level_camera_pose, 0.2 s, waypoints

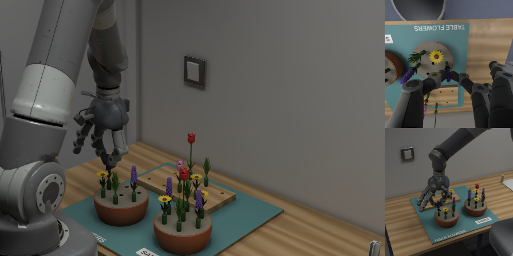R -203 676 1452, -3 100 5, -69 -5 72, 4, tips 0 -16 174, 30 99 175, 0 11 176, -30 99 175. Base. Camera 1724, 1 37 93, 100 -3 0
R449669613497600505431495572004t500500500i500500500m500500500r500500500 B500500500

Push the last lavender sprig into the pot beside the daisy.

R450672613497600504431495572000t500522489m500465479
